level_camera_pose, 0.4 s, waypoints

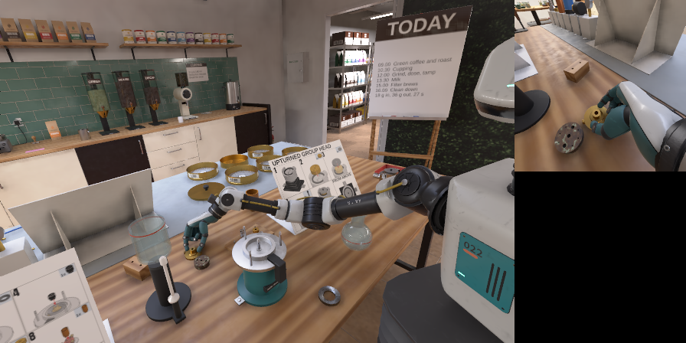R -271 555 692, -17 79 -59, -96 0 28, 18, tips 15 24 124, 15 71 126, 6 43 74, -10 40 66, -22 39 60. Base. Camera 1380, -3 37 93, 100 7 0
R432639423483579441404500528018t500500500i500500500m500500500r500500500l500500500 B500500500

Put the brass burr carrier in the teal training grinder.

R432639423483579441404500528011t500504500i500493499l500500499
